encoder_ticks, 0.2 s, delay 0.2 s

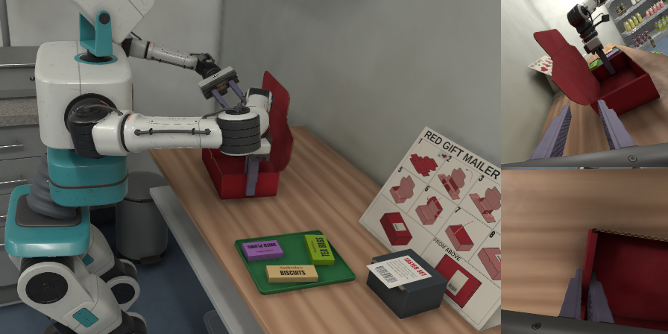R joints 101 30 -102 99 -81 82 -112, 457 -110 26, 1 0 -100, 1 100 0, 9. L joints 80 72 -90 85 -12 62 -123, 511 234 134, 21 -95 -23, -88 -9 -46, 48. Torso joints 295. Base. Camera 14 -1312 748, 31 84 -45, 95 -29 10
3202,2385,886,3171,1122,2984,775,9,2954,2862,1020,3014,1914,2756,649,48,295,0,0,2048

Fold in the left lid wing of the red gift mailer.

3190,2385,879,3172,1114,2972,775,0,2898,2667,1026,2750,2063,2862,836,52,294,0,0,2048
